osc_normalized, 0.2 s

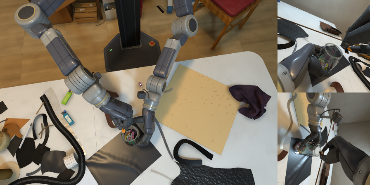R 729 -118 919, 60 -8 -79, 14 99 0, 0, tips 16 37 123, 16 58 125, 7 45 63, -11 43 56, -22 42 51. L 750 -94 812, 29 -79 -54, -94 -35 0, 68, tips 15 -4 124, 21 -87 125, 4 -87 125, -12 -84 122, -27 -83 109. Camera 854 -71 1586, -35 5 -94, 16 99 -1

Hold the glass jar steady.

[0.069, 0.030, -0.090, -0.003, 0.001, 0.050, 1.00, 0.000, 0.000, 0.000, 0.000, 0.000, 0.000, 0.000, 0.000, 0.000, 0.000, 0.000, 0.000, 0.000, 0.000, 0.000, 0.001, 0.004, 0.005, 0.000, 0.000, 0.000, -0.12, 0.000, 0.000, 0.000, 0.000, 0.000, 0.000, 0.000, 0.000, 0.000, 0.000, 0.000, 0.000, 0.000, 0.000, 0.000]
